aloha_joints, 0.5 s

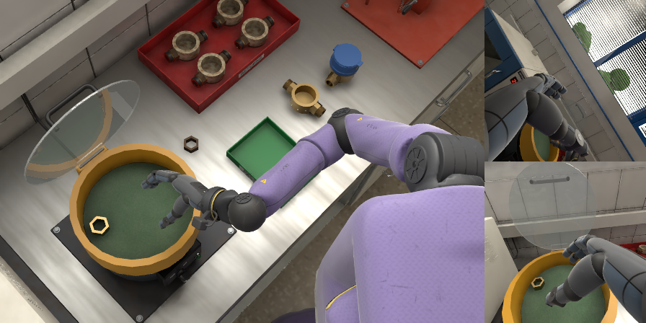R joints 14 39 -35 119 -17 -82 125, 490 -299 279, 70 20 -68, 37 -92 11, 69, tips 17 0 107, 26 85 107, 7 85 107. L joints 17 27 -24 128 59 -32 84, 413 51 496, -3 -98 17, -100 4 8, 83, tips 17 11 104, 26 -92 107, 7 -92 107. Torso joints 606. Camera 394 113 1408, -6 -41 -91, -100 1 6
[0.291, 0.470, -0.424, 2.230, 1.024, -0.557, 1.462, 1.00, 0.017, 0.011, 0.104, 0.026, -0.092, 0.107, 0.007, -0.092, 0.107, 0.248, 0.687, -0.613, 2.083, -0.292, -1.429, 2.187, 0.84, 0.017, 0.000, 0.107, 0.026, 0.085, 0.107, 0.007, 0.085, 0.107, 0.606]

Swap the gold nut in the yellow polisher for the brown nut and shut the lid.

[0.289, 0.471, -0.423, 2.231, 1.023, -0.556, 1.462, 1.00, 0.017, 0.011, 0.104, 0.026, -0.092, 0.107, 0.007, -0.092, 0.107, 0.359, 0.592, -0.659, 1.694, -0.331, -1.172, 2.243, 0.70, 0.017, 0.003, 0.106, 0.026, 0.076, 0.107, 0.007, 0.077, 0.107, 0.606]
